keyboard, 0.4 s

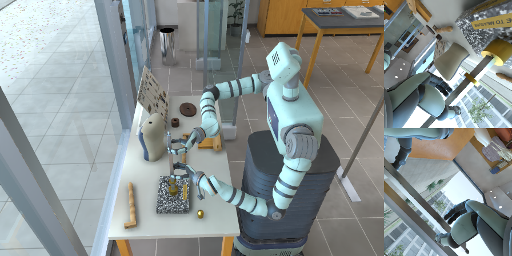R -98 801 846, -100 0 -2, 2 -1 -100, 32, tips 13 16 104, 18 61 105, 4 61 105. L -99 969 852, -100 0 -3, 3 -1 -100, 32, tips 12 -16 104, 17 -60 105, 4 -61 105. Base. Camera 1142, -1 64 77, 100 1 0

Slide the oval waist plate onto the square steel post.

R> w2 x1 thumb 0 1 0 L> x1 index 1 -1 0
